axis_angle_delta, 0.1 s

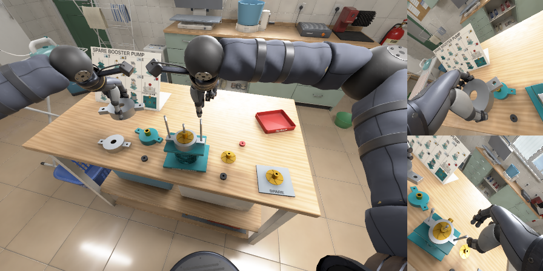R 532 -40 271, 0 0 -100, 99 -11 0, 33, tips 15 23 124, 24 70 126, 6 70 125, -10 40 66, -21 39 60. L 608 223 241, 0 0 -100, -100 -4 0, 81, tips 16 0 125, 22 -96 126, 4 -97 125, -13 -92 122, -27 -91 109. Base. Head -6 48. Camera 129 -8 586, 67 -7 -74, -11 -99 0

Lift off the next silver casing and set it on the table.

right position: 0.5 4.1 -0.9; rotation: 0.00 0.00 -1.00 5.0; gripper: 3.3; thumb: 0.0 0.0 0.0; index: 0.0 0.0 0.0; middle: 0.0 0.0 0.0; ring: 0.0 0.0 0.0; little: 0.0 0.0 0.0
left position: 1.4 4.7 -2.1; rotation: 0.00 0.00 1.00 4.0; gripper: 6.7; thumb: -0.1 -3.3 -0.2; index: -0.1 1.8 0.1; middle: 0.0 1.1 0.0; ring: 0.1 0.5 0.0; little: -0.1 -0.3 -0.1
base: 0.0 0.0 0.0
